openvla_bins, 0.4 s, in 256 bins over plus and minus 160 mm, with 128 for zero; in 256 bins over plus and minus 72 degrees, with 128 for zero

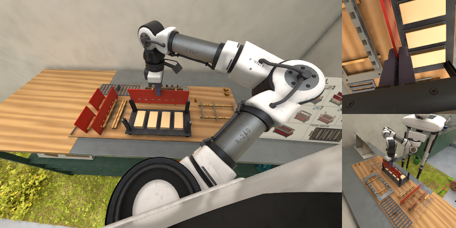R -57 -99 521, 0 61 80, -5 79 -61, 3. Base. Head -16 53. Camera 536, 0 -60 -80

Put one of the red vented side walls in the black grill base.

128 151 158 128 128 128 1 128 128 128 128 128
